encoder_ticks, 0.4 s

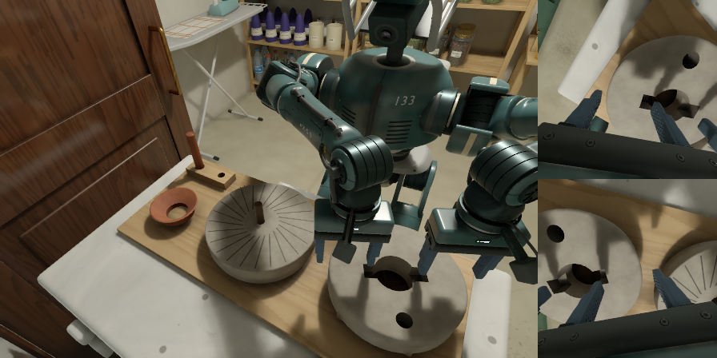R joints 117 -12 -108 46 125 -93 28, 512 82 126, 0 -1 -100, 43 -90 1, 75. L joints 135 45 -123 99 -60 87 -111, 449 239 124, 0 -1 -100, 42 -91 1, 75. Torso joints 254. Base. Camera 814 160 588, -60 -44 -67, -53 84 -8
3379,1917,814,2569,3467,993,2367,75,3585,2560,650,3173,1367,3043,788,75,254,0,0,2048

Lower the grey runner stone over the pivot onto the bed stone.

3371,1899,815,2547,3463,993,2366,75,3585,2561,649,3173,1368,3043,792,75,254,0,0,2048
